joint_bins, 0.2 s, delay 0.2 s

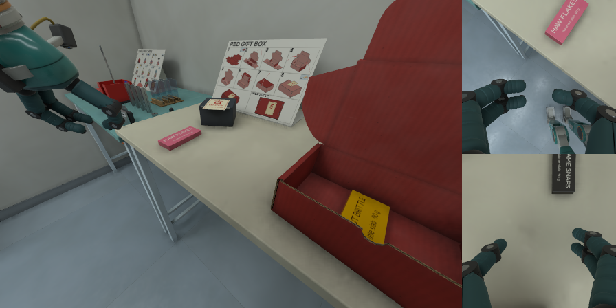R joints 76 96 -80 106 -103 66 -8, 455 -493 119, 22 -23 -95, -74 -67 0, 93, tips 0 -56 146, 12 55 147, -12 55 146. L joints 105 78 -107 126 -111 54 -17, 454 241 121, 37 -4 -93, -9 -100 1, 32, tips 0 26 130, 12 -24 130, -12 -24 131. Torso joints 474. Base. Head 0 35. Camera 196 1 243, 82 0 -57, 0 -100 0

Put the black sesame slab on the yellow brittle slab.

121 118 130 83 145 120 88 189 128 128 128 128 128 128 128 128 128 128 128 128 128 128 128 128 66 128 128 128 128 128 128 128 128 128 128 128 128 128 128 128
